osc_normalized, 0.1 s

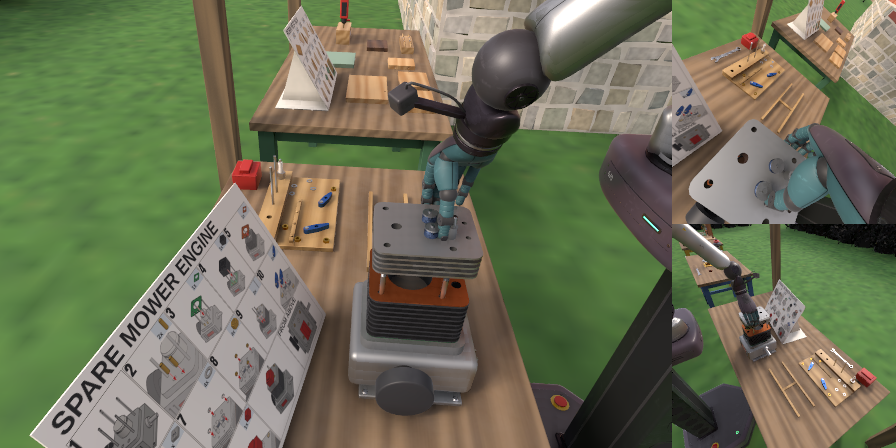R 409 36 270, 4 23 -97, 7 -97 -22, 72, tips 15 7 126, 21 95 126, 4 94 126, -13 92 121, -28 92 108. Base. Camera 530 558 628, 3 -81 -59, -100 -6 3

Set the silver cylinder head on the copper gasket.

[-0.002, 0.001, -0.007, 0.000, 0.000, 0.000, -0.19, 0.000, 0.000, 0.000, 0.000, 0.000, 0.000, 0.000, 0.000, 0.000, 0.000, 0.000, 0.000, 0.000, 0.000, 0.000, 0.000, 0.000, 0.000]
